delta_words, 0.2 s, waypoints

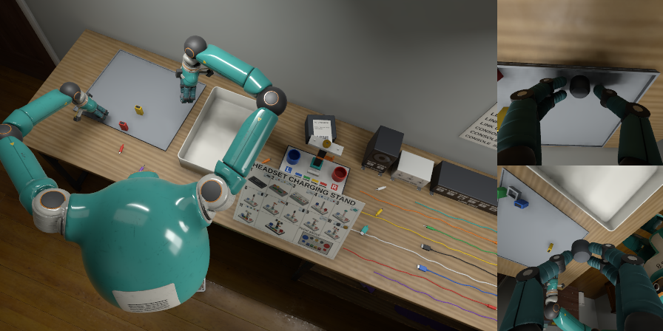R -168 1189 822, -23 97 -9, 30 -2 -95, 20, tips 0 -19 144, 12 20 146, -12 18 146. L -573 1462 903, 10 97 23, -91 0 41, 40, tips 0 29 145, 12 -28 147, -12 -28 147. Base. Camera 1492, 5 91 42, 100 -6 0

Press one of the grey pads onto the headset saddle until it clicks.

R right 1 down 1 away 1 tipaway 0 close 14t500525488i500478491m500480492 L down 1 close 23t500484496i500514497m500513497 B500500500
